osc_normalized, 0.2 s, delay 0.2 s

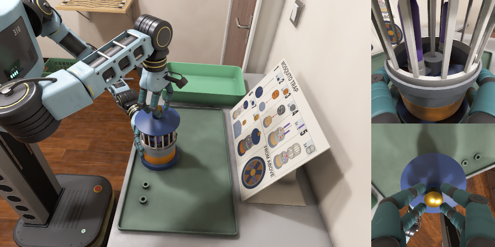R 541 -96 219, 0 0 -100, -43 -90 0, 21, tips 19 -19 131, 19 19 131, -19 19 131, -19 -19 131. L 535 -90 61, 59 -78 -20, -80 -60 0, 106, tips 18 61 131, 19 -61 131, -19 -60 132, -19 59 132. Base. Camera 629 -642 673, -1 73 -68, 100 4 4

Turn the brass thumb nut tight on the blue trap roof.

[-0.001, 0.002, -0.002, 0.002, 0.002, 0.667, 0.78, 0.000, 0.012, 0.000, 0.000, -0.015, 0.000, 0.000, -0.016, 0.000, 0.000, 0.015, 0.000, 0.000, 0.000, 0.000, 0.000, 0.000, 0.000, -0.63, 0.000, 0.000, 0.000, 0.000, 0.000, 0.000, 0.000, 0.000, 0.000, 0.000, 0.000, 0.000, 0.000, 0.000, 0.000]
